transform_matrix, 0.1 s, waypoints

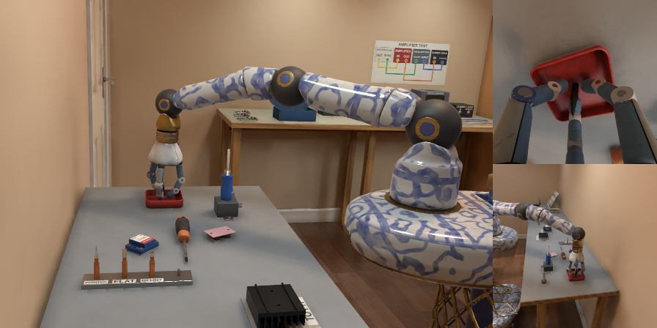R 664 -282 28, 6 -3 -100, -79 62 -7, 20, tips 0 -19 147, 15 9 147, -15 9 146. Base. Camera 485 1044 458, -3 -97 -25, -100 2 5
matrix: -0.616 -0.786 0.059 0.664 -0.788 0.615 -0.032 -0.282 -0.011 -0.066 -0.998 0.028; gripper: 0.020; thumb: 0.000 -0.019 0.147; index: 0.015 0.009 0.147; middle: -0.015 0.009 0.146
base: 0.000 0.000 0.000

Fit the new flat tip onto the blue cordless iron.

matrix: -0.616 -0.785 0.067 0.664 -0.788 0.615 -0.034 -0.281 -0.014 -0.074 -0.997 0.029; gripper: 0.024; thumb: 0.000 -0.020 0.147; index: 0.017 0.010 0.147; middle: -0.017 0.010 0.147
